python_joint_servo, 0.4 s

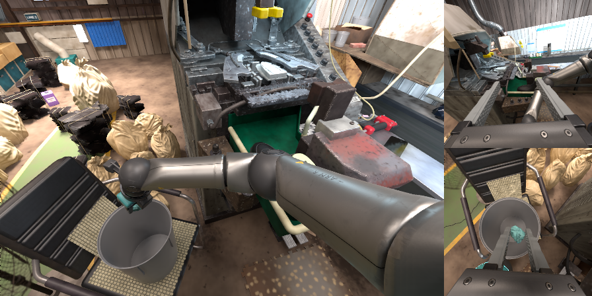R joints 58 6 -84 76 -136 63 38, 461 123 835, 34 27 -90, 59 -81 -2, 32. L joints 60 46 -7 108 -63 82 -22, 375 109 1330, 21 -94 -25, -98 -19 -8, 80. Torso joints 290. Camera 89 -26 1345, 70 -23 -68, -31 -95 0
right.servo_j([1.014, 0.105, -1.467, 1.330, -2.375, 1.097, 0.668])
right.gripper.move(0.032)
left.servo_j([1.039, 0.809, -0.118, 1.891, -1.100, 1.429, -0.380])
left.gripper.move(0.080)
torso.move(0.290)

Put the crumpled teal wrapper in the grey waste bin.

right.servo_j([0.859, 0.020, -1.536, 1.042, -2.469, 0.832, 0.594])
right.gripper.move(0.030)
